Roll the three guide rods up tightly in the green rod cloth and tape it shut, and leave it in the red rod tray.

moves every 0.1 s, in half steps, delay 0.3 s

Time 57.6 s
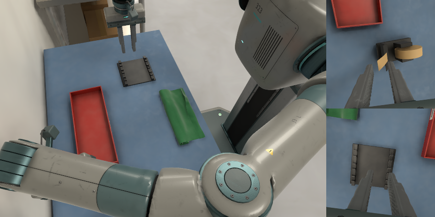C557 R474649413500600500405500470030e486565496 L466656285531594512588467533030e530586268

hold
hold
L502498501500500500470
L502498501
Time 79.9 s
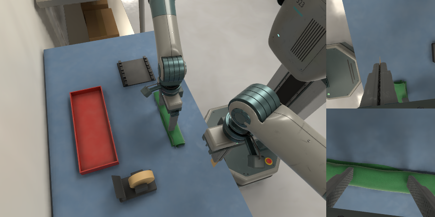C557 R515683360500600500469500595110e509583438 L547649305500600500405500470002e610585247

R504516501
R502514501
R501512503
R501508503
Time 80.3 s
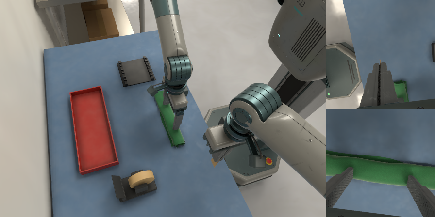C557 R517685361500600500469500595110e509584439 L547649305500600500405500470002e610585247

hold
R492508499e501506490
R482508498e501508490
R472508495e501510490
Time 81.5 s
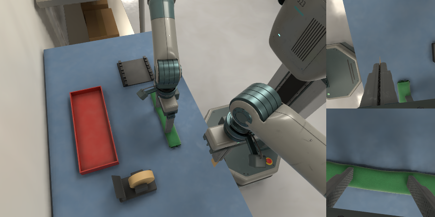C557 R509685357500600500469500595110e510586436 L548649305500600500405500470002e610585247

hold
hold
hold
R507490504
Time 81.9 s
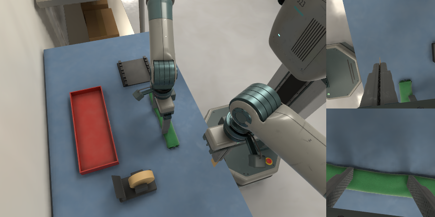C557 R507686357500600500469500595110e510586436 L548649305500600500405500470002e610585247

R515474507
R533472513
R549480519
R545500517
R528512512
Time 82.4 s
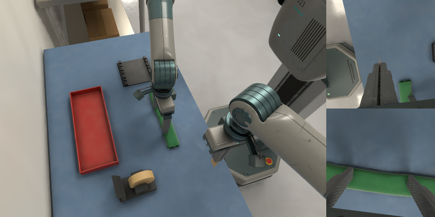C557 R508684357500600500469500595110e509584437 L547649305500600500405500470002e610585247

R511518506
R503518503
R501514503
R501512503
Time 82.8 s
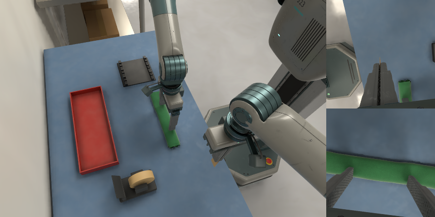C557 R514684359500600500469500595110e509584438 L548649305500600500405500470002e610585247

R501510503
hold
R492510499
R480510495
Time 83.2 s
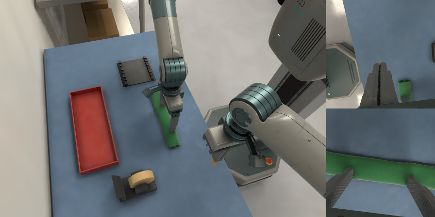C557 R514685359500600500469500595110e509585438 L548649305500600500405500470002e610585247

R471510492
R465510492
R463510492
R463510492
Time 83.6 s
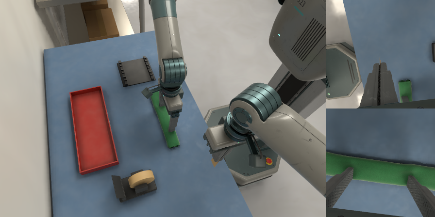C557 R513685359500600500469500595110e509585437 L548649305500600500405500470002e610585247

R463510492
R469506492
R480490495
R497474501
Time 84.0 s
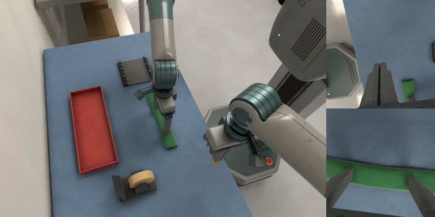C557 R507685357500600500469500595110e510587436 L548649305500600500405500470002e610585247

R522474510
R539482515
R537500515
R524512510
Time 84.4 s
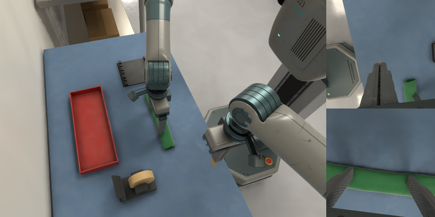C557 R503684356500600500469500595110e510586436 L547649305500600500405500470002e610585247

R509516505
R504516501
R502514501
R504512501
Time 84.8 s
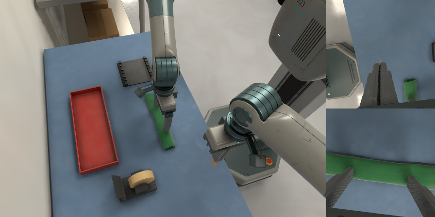C557 R508684358500600500469500595110e509585437 L548649305500600500405500470002e610585247

R503510503
R501510503
R490510499e502506494
R480510495
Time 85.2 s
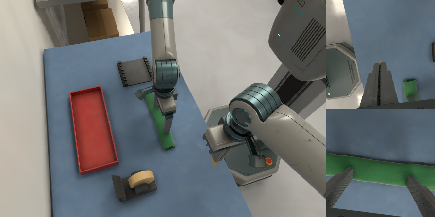C557 R509685358500600500469500595110e509586437 L548649305500600500405500470002e610585247

R471508492
R467508493
R463508492
R463508492
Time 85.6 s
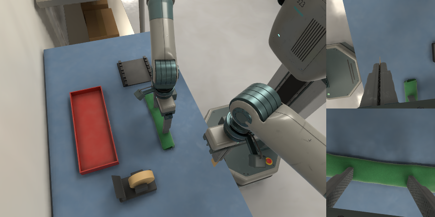C557 R507685357500600500469500595110e510586436 L548649305500600500405500470002e610585247

R463508492
R465508492
R474508495
hold
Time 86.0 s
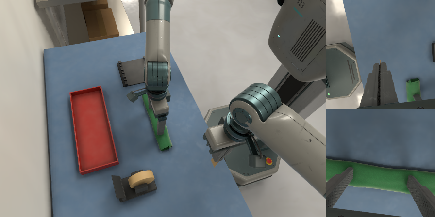C557 R501686355500600500469500595110e510588434 L548649305500600500405500470002e610585247

hold
hold
hold
hold
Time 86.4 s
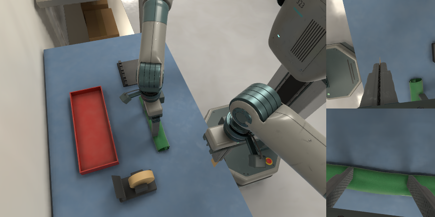C557 R497686354500600500469500595110e510589433 L548649305500600500405500470002e610585247

R505488504
R511474506
R528474512500496500500
R544482515
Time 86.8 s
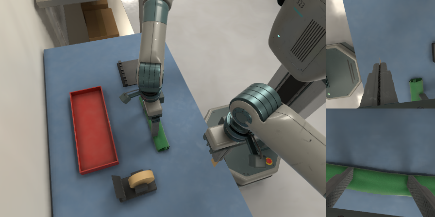C557 R498686354500600500469500595110e510589433 L548649305500600500405500470002e610585247

R541500516500496500500
R526512511
R511516506500498500500
R504516501
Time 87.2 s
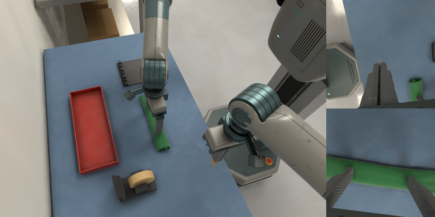C557 R502683356500600500468500595110e510586435 L548649305500600500405500470002e610585247

R502514501
R501512503
hold
R499510502
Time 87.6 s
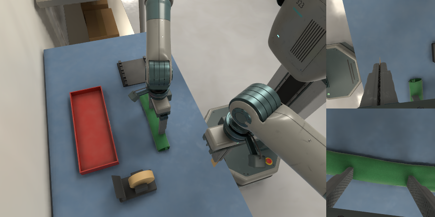C557 R504685356500600500467500594110e510587435 L547649305500600500405500470002e610585247

R492510499
R482510498500502500500
R474510495
R468510494500504500500
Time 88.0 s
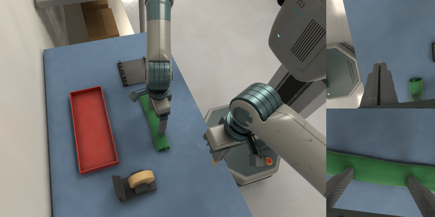C557 R503685356500600500467500594110e510587435 L548649305500600500405500470002e610585247

R468510494500504500500
R470506494
R482492498
R495478503
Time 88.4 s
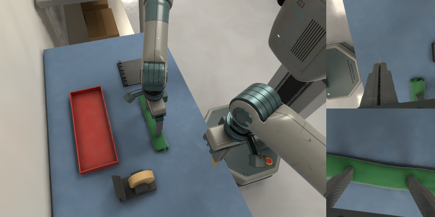C557 R499685354501600500468500595110e510589434 L548649305500600500405500470002e610585247

R515478507499498502500
R528486512499496502500
R526500511
R516510508
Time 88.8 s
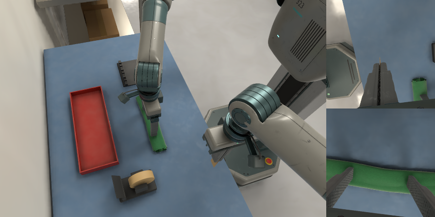C557 R497684354500600500469500595110e510588434 L547649305500600500405500470002e610585247

R505512504500498500500
R501514503
R501512503
R501512503
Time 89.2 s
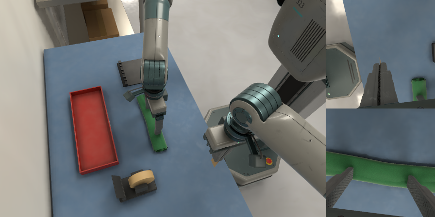C557 R500684355500600500467500594110e510588435 L548649305500600500405500470002e610585247

hold
R499510502
R492510499
R484510497500502500500e503510486
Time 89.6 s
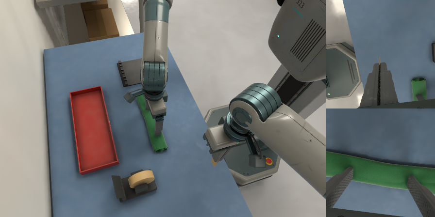C557 R500685355500600500467500594110e510588434 L548649305500600500405500470002e610585247

R475510494500504500500e504510482
R470510494
R468510494500504500500
R472510495
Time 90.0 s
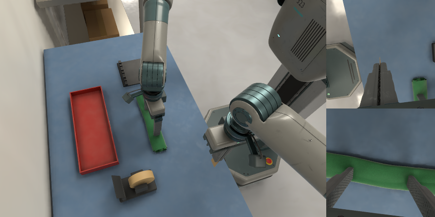C557 R498685354500600500467500595110e510588433 L548649305500600500405500470002e610585247

R480510495
R490510499500502500500
hold
hold
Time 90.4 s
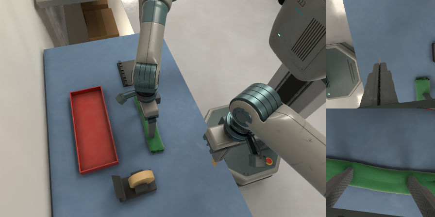C557 R493685353500600500469500595110e511589431 L548649305500600500405500470002e610585247

hold
hold
hold
R511510506
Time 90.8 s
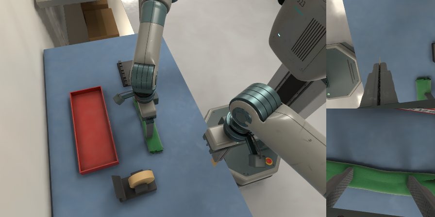C557 R493685352500600500469500595110e511590431 L548649305500600500405500470002e610585247

R518510508
R526510511
R528510512
hold
R513510506
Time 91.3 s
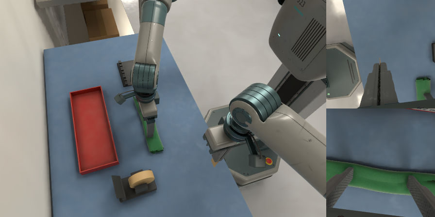C557 R494685353500600500470500595110e510589432 L548649305500600500405500470002e610585247

hold
hold
hold
hold
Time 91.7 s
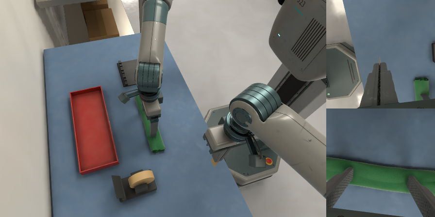C557 R496685353499600500470500595110e510588433 L548649305500600500405500470002e610585247

hold
L482498515496500511500
L462498531492502523500
L436500552487502540500
L417502569485504552500
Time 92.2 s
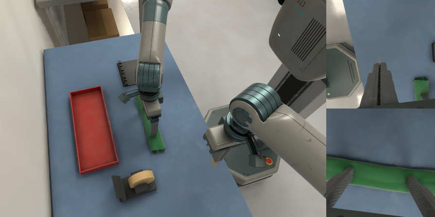C557 R496685353500600500470500595110e510588433 L548649305500600500405500470002e609585247

L410510584483504557500e429512535
L411520594485504558500e414526547
Re502510494 L420534604486502554500e400538559
L431548610488502549500
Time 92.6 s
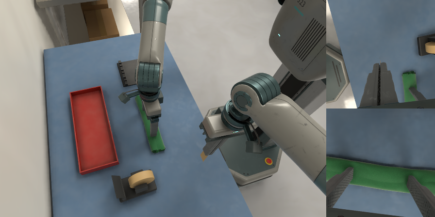C557 R496685354500600500470500595110e510588433 L538649312479598493407478471002e601585251

L442560614490502543500
L449566612491502539500
L454568611492500537500
L458566606490500535500e408586604
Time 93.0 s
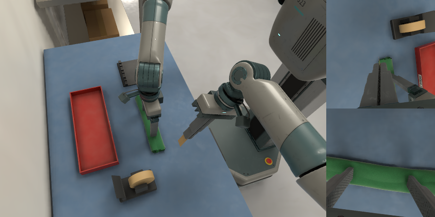C557 R496685354500600500470500595110e510588433 L525655328453587485417450476002e585592261

L465556592492500529500
L474544571495502521500
L485526545497500514500
hold
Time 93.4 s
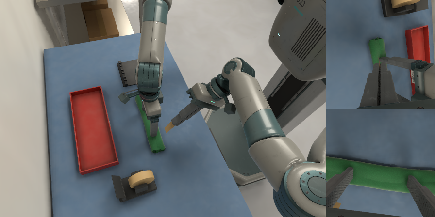C557 R496685354500600500470500595110e510588433 L517666345437575481428434479002e569606277

hold
hold
hold
hold
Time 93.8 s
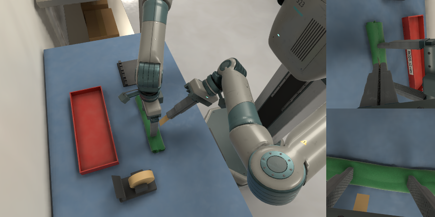C557 R496685354500600500470500595110e510588433 L514671352431569480433428480002e566611283

hold
L501500498
L499500497
hold
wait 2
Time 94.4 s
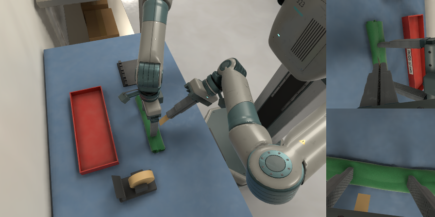C557 R496685354500600500470500595110e510588433 L514671352431569480434428480002e566611283

L482504496497500508500
L463510490495500515500
L444518485492500523500
L440524484492502525500e498510506
L451530488494502519500e487484514
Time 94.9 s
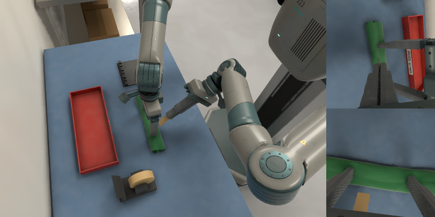C557 R496685354500600500470500595110e510588433 L513671351430568479435427481002e566612283

L471532492496502513500e478464522
L492534499500500506500e472454526
L503532503e473460529
L509532503e475466530
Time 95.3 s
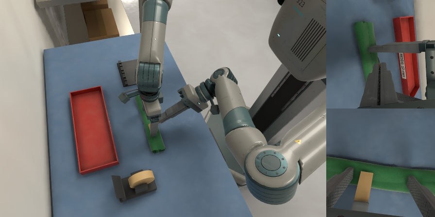C557 R496685354500600500470500595110e510588433 L504675349422558477444419484002e564611284

L511530504e478472528
L512528502e480476529
R503508503 L511524504e482482528
R505496504 L508516503e487486521
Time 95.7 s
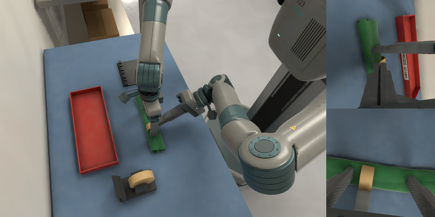C557 R496685354500600500470500595110e510588433 L504681349421557477445418484002e560605289

R505482504500504500490
R509472499500504500490
R510468489500504500490
R513474481500502500460 L504498501
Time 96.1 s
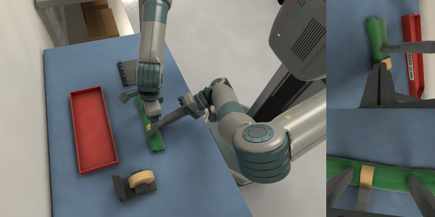C557 R497685354500600500470500595110e510588433 L505685349421557477445418484002e558602293

R513484475500502500460
R513494473500502500460
R513500475500500500460
R510510482500500500473
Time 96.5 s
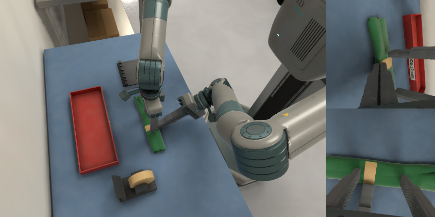C557 R498681352500600500472500596056e511586431 L505685349421557477445418484002e558602293

R510516491
R505518497
R504516501
R501514503
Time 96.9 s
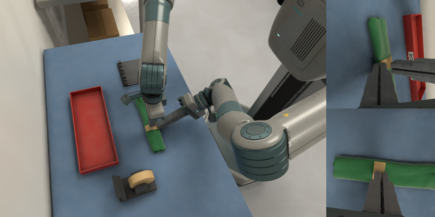C557 R500682348500600500472500596000e512587428 L505685349421557477445418484002e558602293

R501514503
R502514501
R502512501
hold
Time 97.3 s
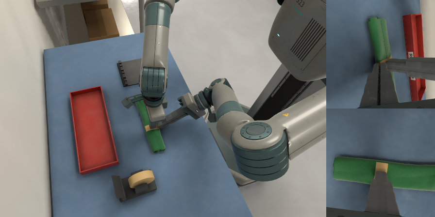C557 R500685348500600500472500596000e512588427 L505685349421557477445418484002e558602293

hold
hold
hold
R504508501
